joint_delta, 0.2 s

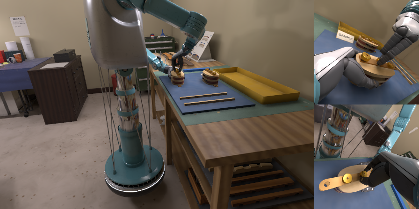R joints 60 35 -88 96 96 -57 -67, 337 -78 953, 0 -1 -100, -44 90 -1, 10, tips 14 30 124, 15 65 125, 6 45 62. L joints 29 25 -83 75 20 14 96, 341 -61 901, -25 -92 -31, -97 24 6, 71, tips 17 -3 124, 22 -90 125, 5 -88 125. Torso joints 467. Base. Camera -218 -1164 1266, 32 85 -41, 93 -37 -5

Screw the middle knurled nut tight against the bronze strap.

R445570524609307623835490t503509498i502488497m500500500 L503500495500502497505485t502483500i500513500m498502500 B500500500
